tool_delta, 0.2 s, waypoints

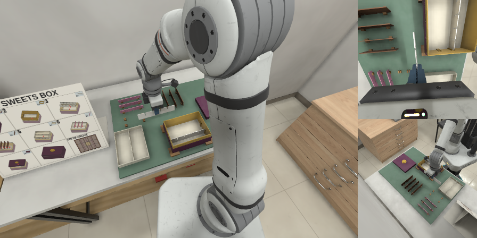R -101 534 438, -1 100 0, 34 0 -94, 1. Camera 651, 0 80 59, 100 0 0

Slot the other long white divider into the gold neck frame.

R550539499500501500499
